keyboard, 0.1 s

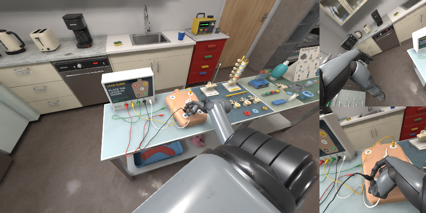R 166 558 463, -71 70 -9, 8 21 97, 0, tips 17 33 109, 25 56 110, 6 44 71, -13 41 63. L -515 63 130, 0 100 0, 58 0 -81, 96, tips 17 13 122, 29 -106 123, 6 -107 125, -18 -107 121. Base. Head -36 47. Camera 661, 0 74 68, 100 0 0

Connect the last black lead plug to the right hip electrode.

R> d1 f2 thumb 0 2 -1 index -1 -2 0 middle 0 0 -1 ring 0 0 -2
